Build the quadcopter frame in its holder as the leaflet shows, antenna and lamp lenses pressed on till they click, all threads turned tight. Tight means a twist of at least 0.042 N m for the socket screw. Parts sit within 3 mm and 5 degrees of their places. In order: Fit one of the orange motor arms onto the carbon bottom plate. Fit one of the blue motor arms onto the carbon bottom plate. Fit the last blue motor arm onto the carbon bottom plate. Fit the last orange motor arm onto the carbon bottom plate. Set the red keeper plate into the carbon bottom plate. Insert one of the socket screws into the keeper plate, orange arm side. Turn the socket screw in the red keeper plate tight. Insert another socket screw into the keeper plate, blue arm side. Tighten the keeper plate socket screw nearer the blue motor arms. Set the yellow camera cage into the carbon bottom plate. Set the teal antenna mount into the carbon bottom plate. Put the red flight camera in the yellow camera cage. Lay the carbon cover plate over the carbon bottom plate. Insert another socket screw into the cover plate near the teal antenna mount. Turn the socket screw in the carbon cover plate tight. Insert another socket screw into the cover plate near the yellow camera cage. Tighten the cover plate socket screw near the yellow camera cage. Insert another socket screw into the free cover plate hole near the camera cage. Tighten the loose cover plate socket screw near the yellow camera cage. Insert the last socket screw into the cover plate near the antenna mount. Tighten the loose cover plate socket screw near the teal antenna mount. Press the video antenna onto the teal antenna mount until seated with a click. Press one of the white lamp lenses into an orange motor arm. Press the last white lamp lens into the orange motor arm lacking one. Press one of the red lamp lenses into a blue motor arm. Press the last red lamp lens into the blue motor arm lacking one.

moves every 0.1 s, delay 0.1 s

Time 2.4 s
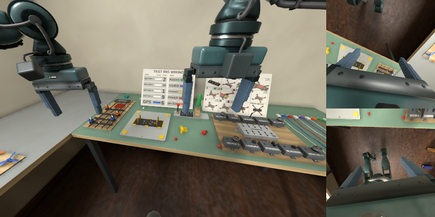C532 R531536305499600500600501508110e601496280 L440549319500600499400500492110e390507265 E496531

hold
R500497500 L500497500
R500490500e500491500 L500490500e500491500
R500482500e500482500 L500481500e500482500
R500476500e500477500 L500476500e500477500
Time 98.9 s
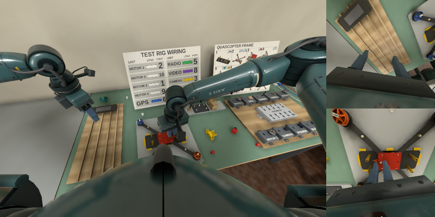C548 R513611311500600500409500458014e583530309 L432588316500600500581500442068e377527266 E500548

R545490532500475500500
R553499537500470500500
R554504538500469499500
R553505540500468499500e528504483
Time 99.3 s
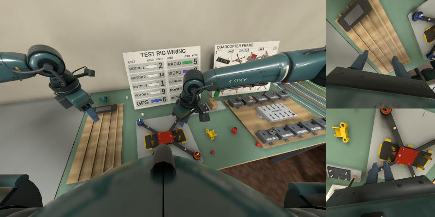C548 R529605322499600500426500432017e598528303 L432588316500600500581500442068e376527266 E500548

R548504544500468499500
R543503550501467500500
R533504548501470500500
R520503541500476500500
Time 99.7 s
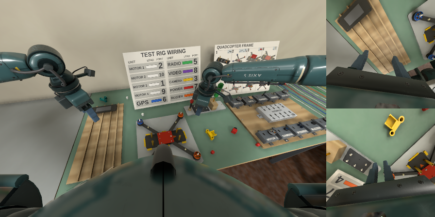C548 R549607341500600500463500407017e607531298 L432588316500600500581500442068e377527266 E500548

R510502534500482499500
R505501530501485499500
R505506526501487500500
R503515519501490500500
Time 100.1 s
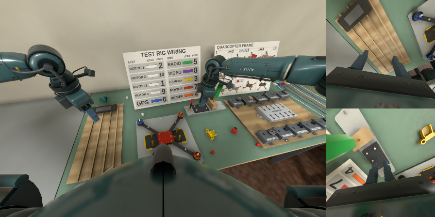C548 R555608356500600500491500400017e603534301 L432588316500600500581500442068e377527266 E500548

R501518510
R500511504500498500500
hold
R500500500
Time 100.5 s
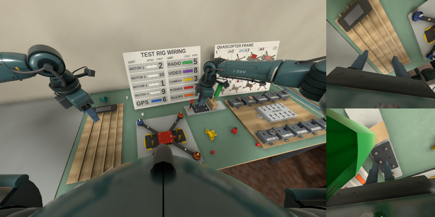C548 R556613361500600500501500400017e600538303 L432588316500600500581500442068e377527266 E500548

hold
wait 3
R500504500
R501508499
R501510499
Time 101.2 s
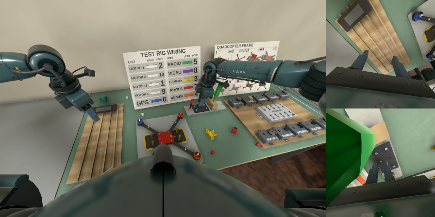C548 R556614361499600500501500400017e600538303 L432588316500600500581500442068e377527266 E500548

R500508500
R500505500
hold
hold
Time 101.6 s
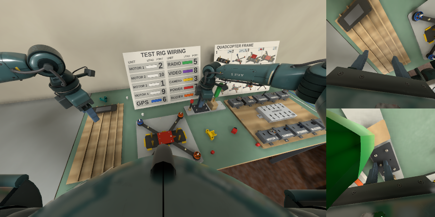C548 R556617361500600500501500400017e599540304 L432588316500600500581500442068e377527266 E500548

R500500500500500500483
hold
hold
hold
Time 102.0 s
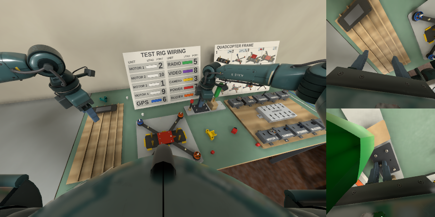C548 R557617361500600500501500400006e599540303 L432588316500600500581500442068e377527266 E500548

hold
hold
R499497500
R500491500
R500480500
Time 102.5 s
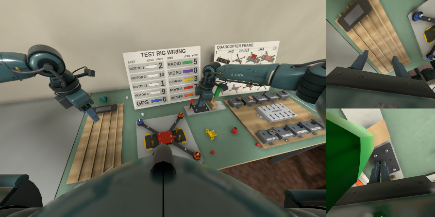C548 R556617361500600500501500400005e599539303 L432588316500600500581500442068e377527266 E500548

R500470500
R499466500500499500500e502480497
R499468499500498499500
R498469498500497499500
